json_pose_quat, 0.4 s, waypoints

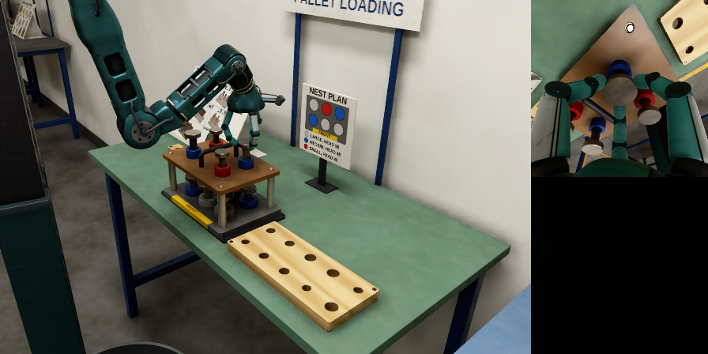R 440 29 1039, -1 0 -100, -86 -51 0, 41, tips 0 -29 152, 25 15 152, -25 14 152. Base. Camera -49 -1029 1511, 41 79 -45, 89 -46 1
{"arm": {"position": [0.440, 0.029, 1.039], "rotation": [0.001, 0.869, -0.494, -0.003], "gripper": 0.041, "thumb": [0.000, -0.029, 0.152], "index": [0.025, 0.015, 0.152], "middle": [-0.025, 0.014, 0.152]}, "base": [0.000, 0.000, 0.000]}

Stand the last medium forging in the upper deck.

{"arm": {"position": [0.441, 0.029, 1.040], "gripper": 0.043, "thumb": [0.000, -0.030, 0.152], "index": [0.027, 0.015, 0.152], "middle": [-0.026, 0.015, 0.152]}}
